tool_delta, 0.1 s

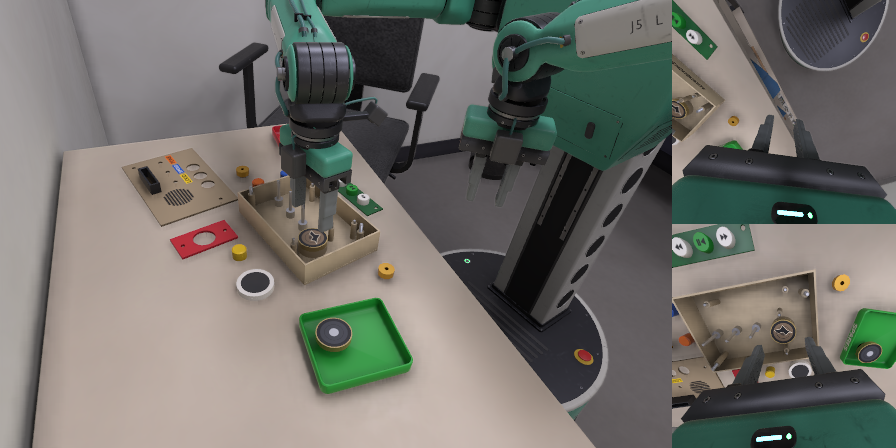R -11 422 543, -1 100 -2, 60 -1 -80, 61. L 241 374 540, 0 100 0, 96 0 -27, 30. Base. Camera 506, 4 63 77, 100 -6 0

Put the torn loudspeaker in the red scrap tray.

R504500504500501500500 L499500499 B500500500
